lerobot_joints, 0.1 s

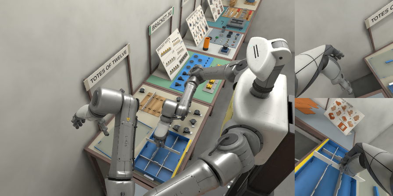R joints 43 38 -77 126 43 -52 13, 409 42 103, -3 7 -100, 13 99 6, 0, tips 17 41 134, 25 56 136, 7 57 135, -11 45 63. L joints 56 66 -21 126 67 -103 57, 602 307 490, 0 0 -100, -100 0 0, 104, tips 9 10 133, 25 -112 135, 6 -113 135, -11 -113 131. Torso joints 831. Base. Camera 185 668 1133, 32 -64 -70, -91 -41 -3
{"right_j1.pos": 43.2, "right_j2.pos": 37.8, "right_j3.pos": -76.7, "right_j4.pos": 126.0, "right_j5.pos": 42.9, "right_j6.pos": -51.7, "right_j7.pos": 13.0, "right_grip.pos": 0, "right_thumb_x.pos": 17.0, "right_thumb_y.pos": 41.2, "right_thumb_z.pos": 134.3, "right_index_x.pos": 25.4, "right_index_y.pos": 56.4, "right_index_z.pos": 135.9, "right_middle_x.pos": 6.9, "right_middle_y.pos": 57.4, "right_middle_z.pos": 135.4, "right_ring_x.pos": -10.5, "right_ring_y.pos": 45.5, "right_ring_z.pos": 63.5, "left_j1.pos": 55.6, "left_j2.pos": 66.2, "left_j3.pos": -21.4, "left_j4.pos": 125.6, "left_j5.pos": 67.3, "left_j6.pos": -102.5, "left_j7.pos": 56.8, "left_grip.pos": 100, "left_thumb_x.pos": 8.8, "left_thumb_y.pos": 9.9, "left_thumb_z.pos": 133.1, "left_index_x.pos": 24.9, "left_index_y.pos": -112.5, "left_index_z.pos": 134.8, "left_middle_x.pos": 6.4, "left_middle_y.pos": -112.6, "left_middle_z.pos": 135.3, "left_ring_x.pos": -11.4, "left_ring_y.pos": -113.3, "left_ring_z.pos": 131.3, "t1.pos": 831.1, "forward.pos": 0.0, "left.pos": 0.0, "turn_left.pos": 0.0}

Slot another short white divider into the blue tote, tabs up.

{"right_j1.pos": 43.6, "right_j2.pos": 36.6, "right_j3.pos": -78.0, "right_j4.pos": 124.0, "right_j5.pos": 44.3, "right_j6.pos": -50.1, "right_j7.pos": 10.4, "right_grip.pos": 0, "right_thumb_x.pos": 16.0, "right_thumb_y.pos": 47.2, "right_thumb_z.pos": 132.3, "right_index_x.pos": 24.5, "right_index_y.pos": 52.5, "right_index_z.pos": 134.5, "right_middle_x.pos": 6.4, "right_middle_y.pos": 55.8, "right_middle_z.pos": 134.6, "right_ring_x.pos": -10.5, "right_ring_y.pos": 45.0, "right_ring_z.pos": 63.9, "left_j1.pos": 55.6, "left_j2.pos": 66.2, "left_j3.pos": -21.4, "left_j4.pos": 125.7, "left_j5.pos": 67.4, "left_j6.pos": -102.5, "left_j7.pos": 56.9, "left_grip.pos": 100, "left_thumb_x.pos": 8.8, "left_thumb_y.pos": 9.9, "left_thumb_z.pos": 133.1, "left_index_x.pos": 24.9, "left_index_y.pos": -112.5, "left_index_z.pos": 134.8, "left_middle_x.pos": 6.4, "left_middle_y.pos": -112.6, "left_middle_z.pos": 135.3, "left_ring_x.pos": -11.4, "left_ring_y.pos": -113.3, "left_ring_z.pos": 131.3, "t1.pos": 831.2, "forward.pos": 0.1, "left.pos": 0.2, "turn_left.pos": 0.0}
